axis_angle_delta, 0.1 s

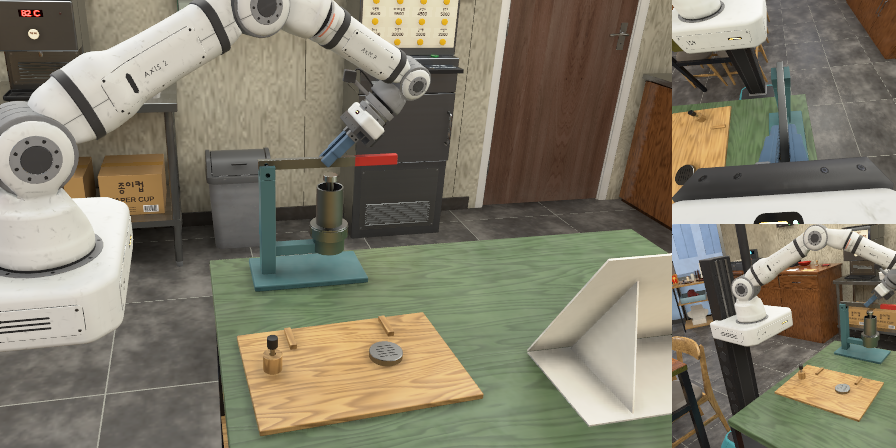R 550 265 1060, -70 1 -71, 1 100 1, 12. Base. Camera 279 -923 1465, 22 88 -41, 97 -23 3

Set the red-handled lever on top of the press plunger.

position: 0.0 -0.1 -1.3; rotation: 0.00 1.00 -0.02 0.1; gripper: 0.0
base: 0.0 0.0 0.0
